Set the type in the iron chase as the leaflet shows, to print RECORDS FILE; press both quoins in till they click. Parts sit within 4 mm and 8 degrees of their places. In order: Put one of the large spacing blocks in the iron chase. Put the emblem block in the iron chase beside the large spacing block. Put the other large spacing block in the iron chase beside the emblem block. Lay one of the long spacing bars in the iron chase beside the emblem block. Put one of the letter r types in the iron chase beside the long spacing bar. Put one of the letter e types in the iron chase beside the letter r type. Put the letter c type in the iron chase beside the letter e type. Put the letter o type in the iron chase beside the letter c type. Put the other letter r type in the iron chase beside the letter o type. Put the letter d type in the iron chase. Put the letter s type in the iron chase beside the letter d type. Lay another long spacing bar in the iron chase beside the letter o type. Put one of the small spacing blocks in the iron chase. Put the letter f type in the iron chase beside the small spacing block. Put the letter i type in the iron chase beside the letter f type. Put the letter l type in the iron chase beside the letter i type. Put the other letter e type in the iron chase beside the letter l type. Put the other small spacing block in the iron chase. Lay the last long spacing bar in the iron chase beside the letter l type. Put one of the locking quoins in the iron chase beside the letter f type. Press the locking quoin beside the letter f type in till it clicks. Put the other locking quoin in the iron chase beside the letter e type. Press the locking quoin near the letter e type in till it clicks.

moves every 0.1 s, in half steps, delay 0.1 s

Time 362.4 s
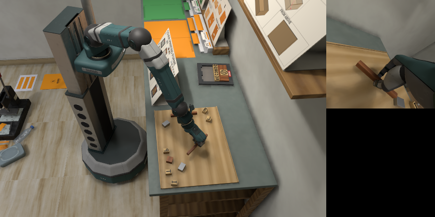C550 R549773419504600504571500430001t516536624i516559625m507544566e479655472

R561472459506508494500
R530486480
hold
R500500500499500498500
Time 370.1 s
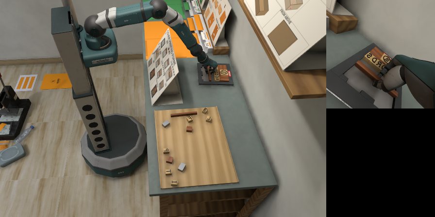C550 R582785564499600508600501499005t517533625i515562626m507545564e497664552

Rt499498500i500502500m500499504
Rt499500500m500498505
Rm499498504
Rm499499504
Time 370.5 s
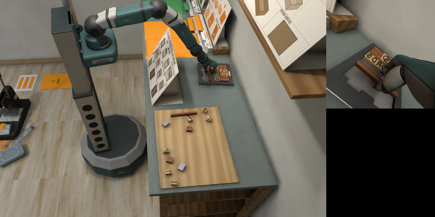C550 R582785564499600508600501499007t516530625i515562625m507543569e497664552

R500498500
Rm500501502
R500494500
R500484500502502500500m500501502
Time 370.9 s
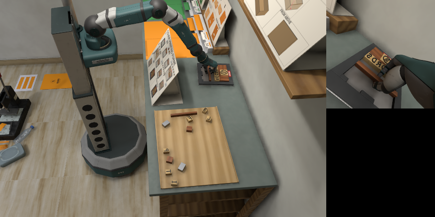C550 R581784564499600508600501499007t516530625i515563625m506542572e497664552

R500474500502504498500
R498472500502504498500
R500478500i500499500
R500490500502502500500
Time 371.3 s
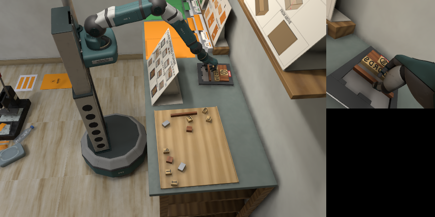C550 R582779565501600509600500497008t516530625i515564626m506543574e496660552

hold
R500500500500500500500
hold
Rt497483500i504485496m499498491
Rt497482500i504483494
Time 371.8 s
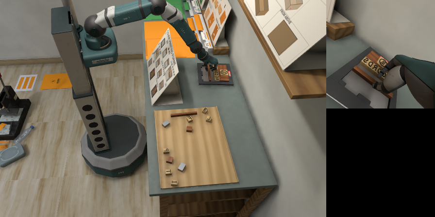C550 R582778565501600510600500496008t515530625i516563625m506543574e496659552

Ri503483493m499498492
Ri501486492
Ri500489493
Ri500492494
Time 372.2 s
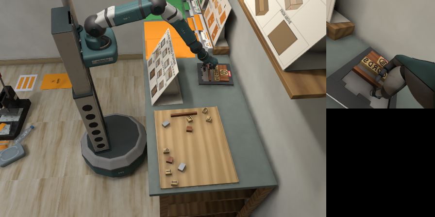C550 R582778565501600510600500496013t513513625i520541616m505541564e496659552

Ri500496495
Ri500497496
Ri499498496
Ri499498495
Ri499498495
Ri500498495
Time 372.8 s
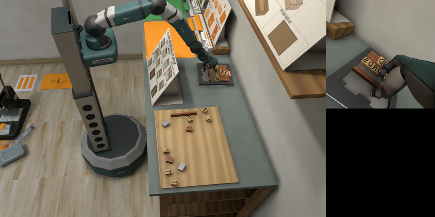C550 R582778565501600510600500496009t513512625i519533606m505541564e496659552

Ri500498495
R502500500i500498495
R506502500i500498495
R508502500i500499495
R510502502i500499495
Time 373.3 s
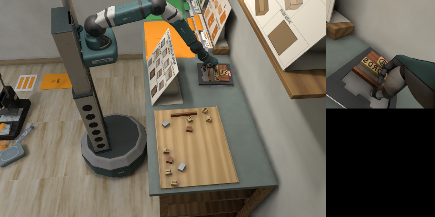C550 R582779565501600510600500496008t513512625i519530599m505541564e496660552

R510500502i500500495
R508502500i500500495
R508502500i500500495
R508502500i500500495
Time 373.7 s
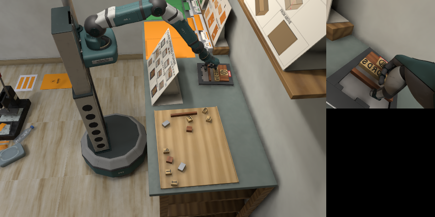C550 R584779565501600510600500496008t513512625i519529592m505541564e496661552

R508500502i500500495
R510500502i500500495
R508500502i500501495
Ri500501495
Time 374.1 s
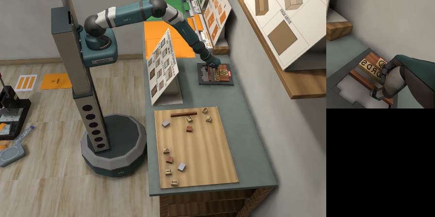C550 R586779565501600510600500496008t513512625i519529586m505541564e497663552

Ri500501496
Ri500501496
Ri500502496
R500504500i500502496
R500512500i500502496
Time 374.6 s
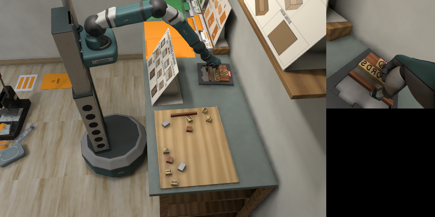C550 R587779565501600510600500496009t513512625i519531579m505541564e497663552

R500516502i501502496
R500516502i501502496
R500516502i501502496
R500518502i500503496
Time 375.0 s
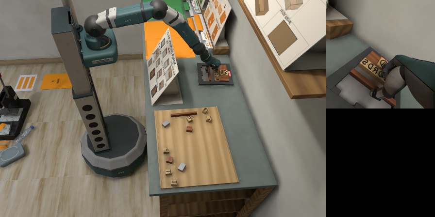C550 R587782565501600510600500496010t513512625i519534573m505541564e497666552

R504514502i500503496
R514506499i500503496
R520500499i501503496
R522500499i501503497
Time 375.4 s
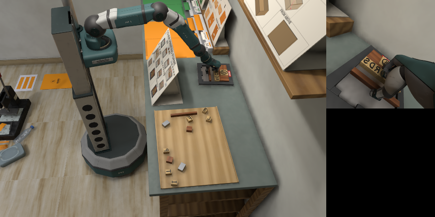C550 R588785566501600510600500496012t513512625i520538568m505541564e498669552

R524500499i501503497
R522500499
R518500499
hold
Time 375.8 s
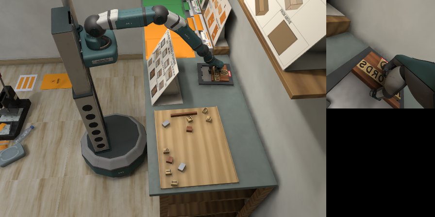C550 R593785566500600510600500496014t513512625i521541564m505541564e499673552

Rt498501499
Rt495500499
Rt496500499
R498498500
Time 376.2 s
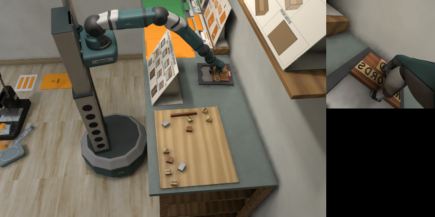C550 R594785566501600510600500496015t511511624i521542564m505541564e499674552

R494496500
R492480500
R492452500
R494448500
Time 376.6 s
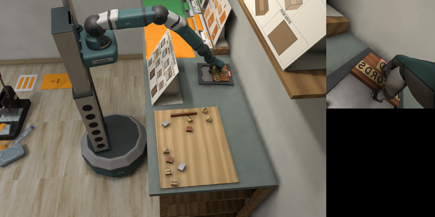C550 R593783566501600510600500496015t508511623i521542564m505541564e499672552

R496472500
R500494500
hold
hold
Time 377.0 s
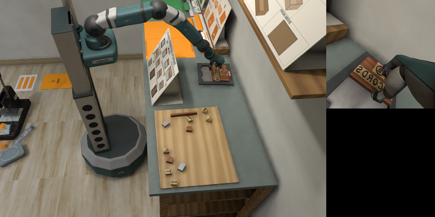C550 R592776566501600510600500496015t508511623i521542564m505541564e497666552

R469488475498500500500t507504501i500495525m501503510
R438478451494500500500t507504501i498513553
R426470441494500500500t505504501i494536557
R430472445494500502500t502503500
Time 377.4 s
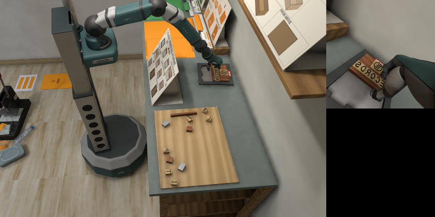C550 R586774560501600508600499496011t513513624i521536590m506542571e496658550

R457484468t501503500
R483496487498500502500t501492500i499505501
Rt500496500i500496499m500500499
Rt500502500i500501500m500500501
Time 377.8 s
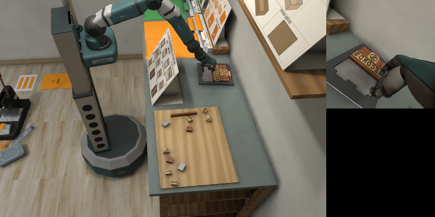C550 R576770553501600505600500496028t515515625i515574626m506544574e492649546

Ri500502500
Rt500507500m500500501
R504500500t500503500i500498500
R520500501t500501500i499500500
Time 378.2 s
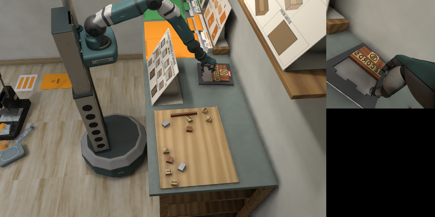C550 R576771553500600505600500496027t515517625i515574625m506544575e492649546

R534500503t500501500
R526500503i500501500
hold
hold
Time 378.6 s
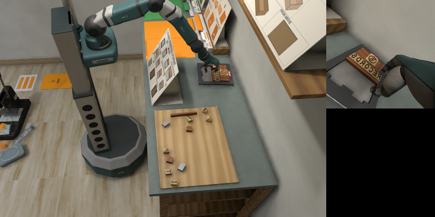C550 R581771553500600505600500496025t516518625i515574625m506544575e493652546

hold
hold
B500500493
B500500479
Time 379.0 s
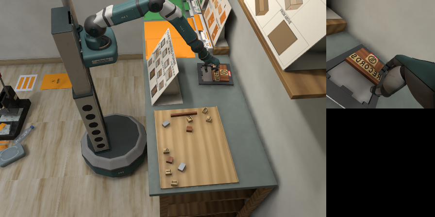C550 R581771553500600505600500496025t516519625i515574625m506544575e493652546

R500500496 B500500463
B500500451
R500500498 B500500440
B500500432
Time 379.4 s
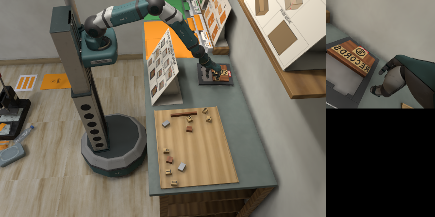C550 R582771535501600505599500486025t516519625i515574625m506544575e494652537

R500500498 B500500428
B500500427
B500500428
B500500434
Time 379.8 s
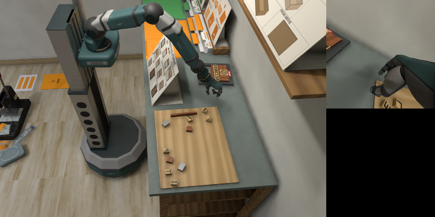C550 R576771497501600504594500466025t516519625i515574625m506544575e491652518

B499500442
B499500453
R501498502 B500500466
B500500481
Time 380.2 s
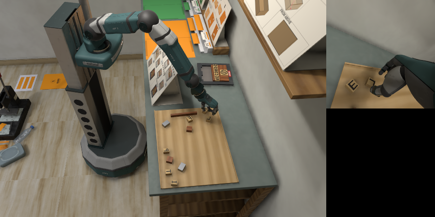C550 R566771467502600504586500450025t516519625i515574625m506544575e485652502

R501500502
R499500503
hold
hold
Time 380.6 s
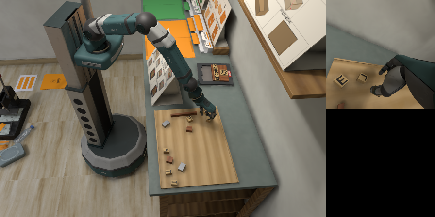C550 R564770462503600504585500447025t516519625i515574625m506544575e484652499

hold
hold
R465506489484478508500i500501500
R430512478466458517500
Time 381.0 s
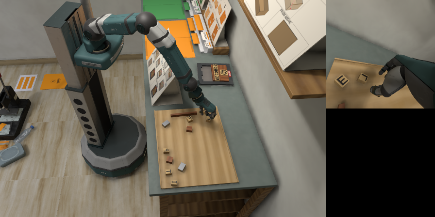C550 R563771461502600503586500449025t516519625i515574625m506544575e484652499

R412516473458452517500
R410520474457454515500
R431528480466466510500
R454536484477480505500
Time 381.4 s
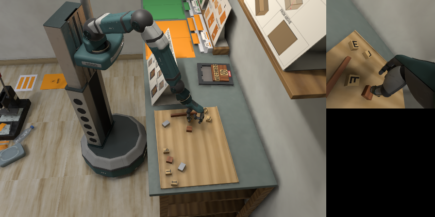C550 R545774455495596472598500481025t516519625i515575625m506544575e480648496

R476526492
R492510495497498502500
hold
R500500500500500500500
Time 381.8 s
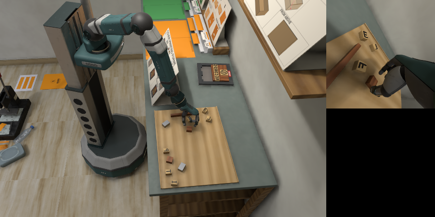C550 R540779453495593464599500487025t516519625i515575625m506544575e480650494

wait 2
R498510497
R497522492
R499528491498500501500
R499526491
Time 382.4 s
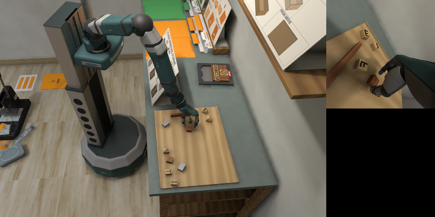C550 R540781453495593464599500486025t516519625i515575625m506544575e480652493

R498516497
hold
R500500500
hold
hold
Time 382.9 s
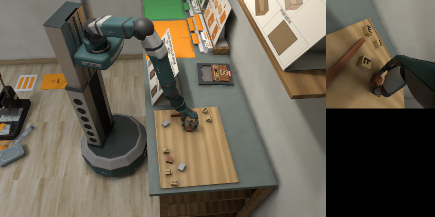C550 R540785451495593464599500487025t516519625i515575625m506544575e481655492

hold
Rt500506500i500495500
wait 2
Rt500505500i500495500
Rt500505500
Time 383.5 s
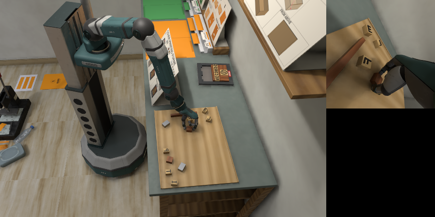C550 R540785451495593464599500487018t516524625i516571625m506543575e481655492

Rt499505500i499495500
Rt500502499i500498499
Rt500505498i501495498m500500497
hold
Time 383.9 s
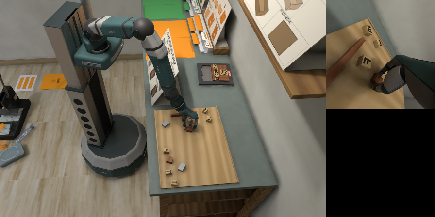C550 R540785451495593464599500487014t515527625i515569626m506543575e481655492

Rt500506499i500494499m500500497
Rm500500497
Rm500500497
Rt501506499m500500497
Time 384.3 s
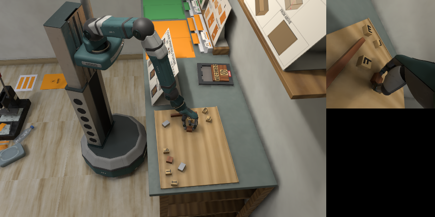C550 R540785451495593464599500487014t515527624i515568625m506544571e481655492

hold
R502502499m500500497
R502502499508508497500
R501500497520524494500
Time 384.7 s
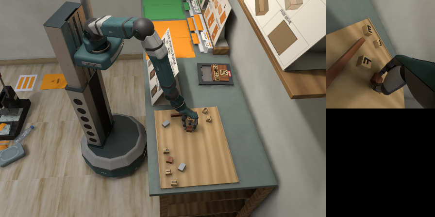C550 R540785451495593464599500487014t515527624i515568625m506544568e481655492

R500500493528536492500
R500500493530540491500
R499500494529540489500
R497500495528542487500
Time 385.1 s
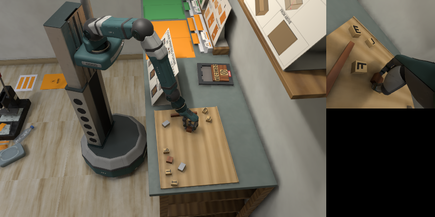C550 R540785451494598482593499464014t515527624i515568625m506544566e480655491

R497500495525542484500
R497502495524542482500
R497502495523542481500
R495502496521540480500
